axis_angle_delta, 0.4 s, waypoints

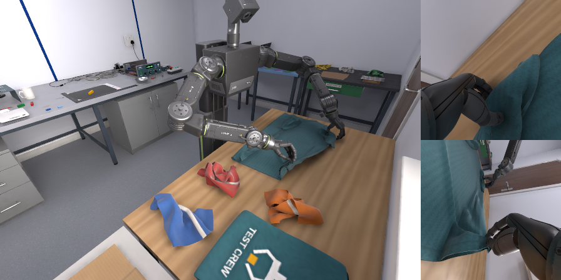R 531 -165 880, 65 8 -76, 17 96 25, 0, tips 14 43 100, 19 52 106, 2 47 104, -10 43 102, -24 45 92. L 550 321 795, -11 -1 -99, -99 -13 11, 40, tips 13 -14 105, 18 -65 105, 3 -68 105, -11 -65 102, -23 -66 92. Base. Camera 796 -844 1412, -63 56 -54, 68 73 -3

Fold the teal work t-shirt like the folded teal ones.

right position: 0.0 0.0 0.0; thumb: 0.5 2.7 -2.0; index: -0.2 -2.6 -1.3; middle: 0.2 -1.0 -0.5; ring: 0.0 0.1 0.0; little: 0.0 0.1 0.0
left position: 0.5 0.0 -0.1; rotation: 0.08 -1.00 0.01 1.1; gripper: 0.8; thumb: 0.1 -2.1 -0.5; index: 0.0 1.4 -0.2; middle: 0.0 0.9 -0.1; ring: 0.0 0.8 0.0; little: 0.0 0.8 0.0
base: 0.0 0.0 0.0
